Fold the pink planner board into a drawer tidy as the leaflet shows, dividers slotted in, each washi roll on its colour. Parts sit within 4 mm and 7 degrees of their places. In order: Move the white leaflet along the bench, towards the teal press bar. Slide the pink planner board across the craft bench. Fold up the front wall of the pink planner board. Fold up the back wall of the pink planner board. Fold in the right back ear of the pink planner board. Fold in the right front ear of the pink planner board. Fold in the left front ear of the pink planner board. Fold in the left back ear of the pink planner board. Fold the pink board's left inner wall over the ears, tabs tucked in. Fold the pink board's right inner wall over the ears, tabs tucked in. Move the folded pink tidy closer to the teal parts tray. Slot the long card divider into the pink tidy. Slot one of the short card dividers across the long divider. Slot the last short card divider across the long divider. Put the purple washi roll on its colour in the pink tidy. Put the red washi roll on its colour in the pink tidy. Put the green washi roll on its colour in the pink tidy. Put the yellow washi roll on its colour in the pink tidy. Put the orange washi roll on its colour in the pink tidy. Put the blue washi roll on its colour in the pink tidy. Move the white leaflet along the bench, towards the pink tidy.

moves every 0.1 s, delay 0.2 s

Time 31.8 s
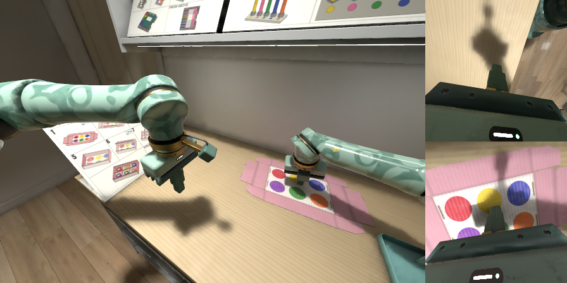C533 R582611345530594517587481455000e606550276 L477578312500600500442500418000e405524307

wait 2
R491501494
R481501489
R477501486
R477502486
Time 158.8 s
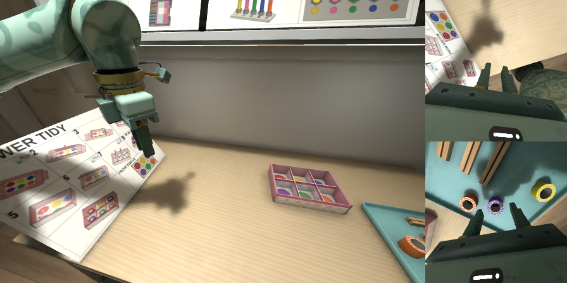C533 R630600275500600500557500418058e634547204 L462551317500600500570500429024e395518298

R496512500
R498507499
hold
hold
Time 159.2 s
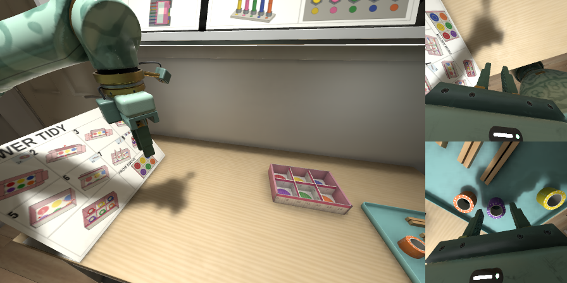C533 R628606275500600500564500423058e634547204 L462551317500600500570500429024e395518298

R500499500500500500460
R500499500500500500460
R500499500500500500460
R500500500501500500490
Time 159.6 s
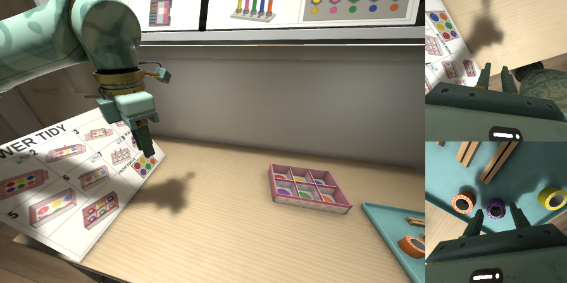C533 R628606275500600500564500423058e634547204 L462551317500600500570500429024e395518298

R500500500501500500490
R500499499500500500490
hold
hold
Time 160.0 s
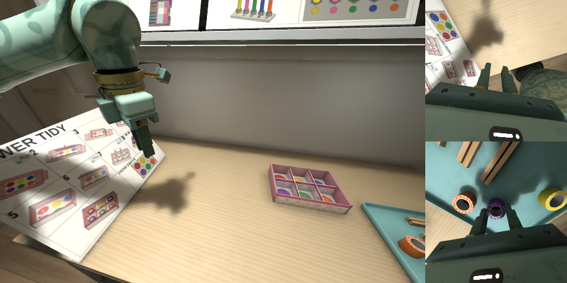C533 R628606275500600500564500423039e634547203 L462551317500600500570500429024e395518298

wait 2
R499478500
R496459503
R483462512500502500500
R471475523499503500500
R464488531499503500500
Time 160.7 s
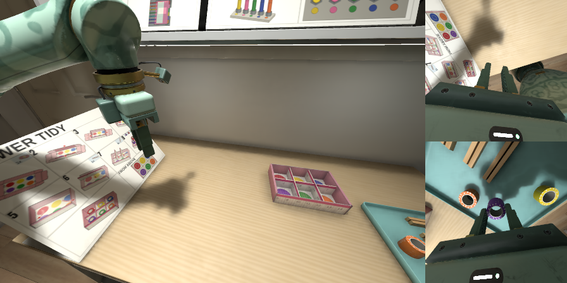C533 R628597276500600501564500423039e634546204 L462551317500600500570500429024e395518298

R461496534500503500500
R460499533501503501500e497490542
R460500532501503501500
R460499533501504501500
